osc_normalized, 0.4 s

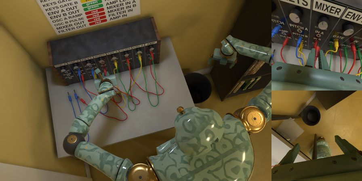R 414 -434 924, 0 -1 -100, -66 -75 1, 110. L 646 166 975, 74 -20 -65, -24 -97 2, 12. Base. Camera 20 225 2227, 34 -12 -93, -46 -89 -6

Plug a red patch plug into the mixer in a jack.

[0.000, 0.000, 0.000, 0.000, 0.000, 0.000, -1.00, 0.016, -0.001, 0.004, 0.002, 0.004, -0.001, 1.00, 0.000, 0.000, 0.000]
